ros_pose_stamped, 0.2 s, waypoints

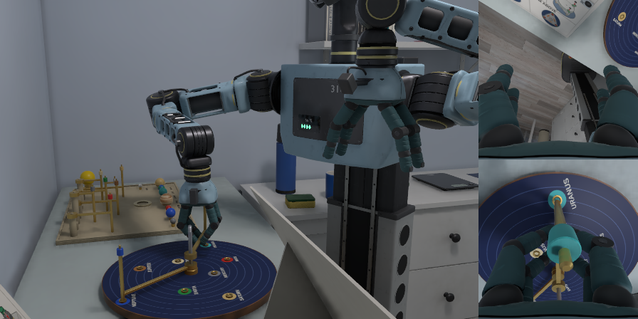R 376 -150 59, -1 3 -100, -61 79 4, 1, tips 18 -9 129, 19 8 130, -19 8 130, -19 -9 130. L 371 262 307, 0 0 -100, 0 -100 0, 112, tips 19 66 131, 19 -66 131, -19 -66 131, -19 66 131. Base. Camera 1007 615 448, -69 -70 -21, -71 70 0
right_pose: {position: {x: 0.3756, y: -0.1501, z: 0.0593}, orientation: {x: 0.323, y: -0.946, z: -0.018, w: 0.002}}
right_gripper: {position: 0.0008}
right_thumb: {thumb_x: 0.0183, thumb_y: -0.0087, thumb_z: 0.1295}
right_index: {index_x: 0.0186, index_y: 0.0083, index_z: 0.1305}
right_middle: {middle_x: -0.0186, middle_y: 0.0083, middle_z: 0.1304}
right_ring: {ring_x: -0.0186, ring_y: -0.0088, ring_z: 0.1300}
left_pose: {position: {x: 0.3712, y: 0.2624, z: 0.3068}, orientation: {x: -1.000, y: 0.000, z: 0.001, w: 0.000}}
left_gripper: {position: 0.1117}
left_thumb: {thumb_x: 0.0186, thumb_y: 0.0661, thumb_z: 0.1310}
left_index: {index_x: 0.0186, index_y: -0.0661, index_z: 0.1311}
left_middle: {middle_x: -0.0186, middle_y: -0.0661, middle_z: 0.1311}
left_ring: {ring_x: -0.0186, ring_y: 0.0661, ring_z: 0.1310}
base: {forward: 0.0000, left: 0.0000, turn_left: 0.000}

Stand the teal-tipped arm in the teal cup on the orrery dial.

right_pose: {position: {x: 0.3757, y: -0.1497, z: 0.0488}, orientation: {x: 0.323, y: -0.946, z: -0.018, w: 0.000}}
right_gripper: {position: 0.0000}
right_thumb: {thumb_x: 0.0190, thumb_y: 0.0172, thumb_z: 0.1125}
right_index: {index_x: 0.0186, index_y: -0.0318, index_z: 0.0963}
right_middle: {middle_x: -0.0186, middle_y: -0.0317, middle_z: 0.0963}
right_ring: {ring_x: -0.0186, ring_y: 0.0299, ring_z: 0.0980}
left_pose: {position: {x: 0.3713, y: 0.2625, z: 0.3068}, orientation: {x: -1.000, y: 0.000, z: 0.001, w: 0.001}}
base: {forward: 0.0000, left: 0.0001, turn_left: 0.000}
